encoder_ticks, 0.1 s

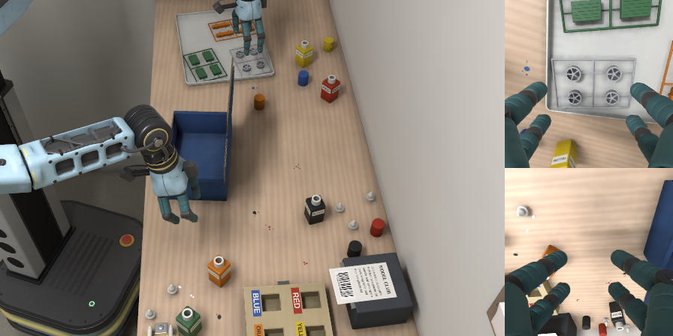R joints 56 38 -75 90 56 -73 -55, 528 -154 961, 20 6 -98, -28 96 0, 41, tips 18 -28 131, 19 29 132, -19 28 131, -19 -28 131. L joints 16 45 -13 76 47 -87 -56, 454 453 910, 0 -1 -100, -59 81 -1, 79, tips 19 47 131, 19 -48 131, -19 -48 131, -19 48 131. Torso joints 864. Base. Camera 869 -771 1903, -20 61 -77, 95 31 0
2686,2476,1191,3067,2688,1220,1427,41,18,-28,131,19,29,132,-19,28,131,-19,-28,131,2227,2562,1902,2907,2584,1063,1416,79,19,47,131,19,-48,131,-19,-48,131,-19,48,131,864,0,0,2048

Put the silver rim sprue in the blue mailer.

2685,2475,1190,3067,2688,1220,1428,41,18,-28,131,19,29,132,-19,28,131,-19,-28,131,2254,2538,1883,2820,2564,1114,1387,79,19,47,131,19,-47,131,-19,-48,131,-19,48,131,864,0,0,2048
